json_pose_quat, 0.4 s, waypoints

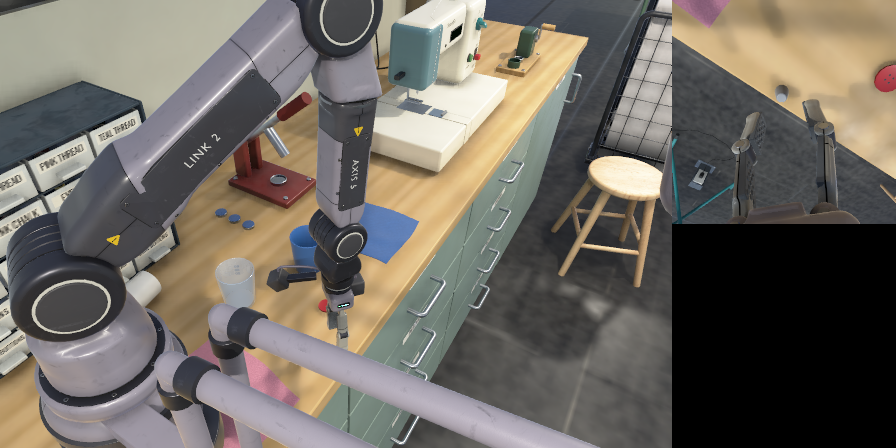R 267 -140 70, 0 0 -100, 63 78 0, 34. Camera -144 -407 684, 65 42 -63, 54 -84 0
{"arm": {"position": [0.267, -0.140, 0.070], "rotation": [0.003, -0.331, -0.943, -0.001], "gripper": 0.034}}

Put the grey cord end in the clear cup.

{"arm": {"position": [0.266, -0.142, 0.028], "rotation": [0.004, -0.332, -0.943, 0.000]}}
